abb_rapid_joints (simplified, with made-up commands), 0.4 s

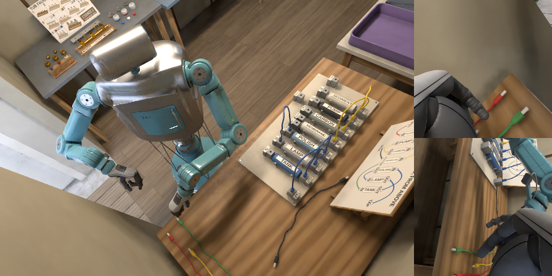R joints 33 50 -35 135 58 -67 -40, 408 -141 192, 53 0 -85, 0 100 0, 17, tips 15 24 124, 15 70 125, 6 43 74. L joints 42 20 -44 101 36 -72 -2, 512 55 119, 13 3 -99, -65 75 -6, 18, tips 15 -24 124, 15 -70 126, 6 -43 74. Torso joints 358. Base. Camera 751 349 1147, -48 -13 -87, 9 98 -20
T_ROB_R: MoveAbsJ [32.7,49.8,-34.7,135.4,58.2,-66.7,-39.6], v10, fine, tool0;
T_ROB_R: g_MoveTo 17.4;
T_ROB_R: Set_thumb [15.0,24.1,124.3];
T_ROB_R: Set_index [15.5,69.9,125.1];
T_ROB_R: Set_middle [6.0,43.1,74.2];
T_ROB_L: MoveAbsJ [42.3,20.4,-43.6,101.3,35.9,-72.2,-1.9], v10, fine, tool0;
T_ROB_L: g_MoveTo 17.8;
T_ROB_L: Set_thumb [15.0,-23.7,124.3];
T_ROB_L: Set_index [15.3,-69.9,125.5];
T_ROB_L: Set_middle [6.1,-43.2,74.0];
Set_torso [358.0];
Set_base [0.0,0.0,0.0];

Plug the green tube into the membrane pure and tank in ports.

T_ROB_R: MoveAbsJ [32.6,49.8,-34.7,135.4,58.3,-66.6,-39.6], v10, fine, tool0;
T_ROB_R: g_MoveTo 17.6;
T_ROB_R: Set_thumb [15.6,23.2,124.7];
T_ROB_R: Set_index [15.4,69.3,125.1];
T_ROB_R: Set_middle [5.9,43.3,74.5];
T_ROB_L: MoveAbsJ [46.0,13.1,-44.5,84.5,40.6,-68.9,-5.9], v200, fine, tool0;
T_ROB_L: g_MoveTo 17.6;
T_ROB_L: Set_thumb [14.8,-23.2,124.4];
T_ROB_L: Set_index [15.2,-69.5,125.5];
T_ROB_L: Set_middle [6.0,-43.3,74.2];
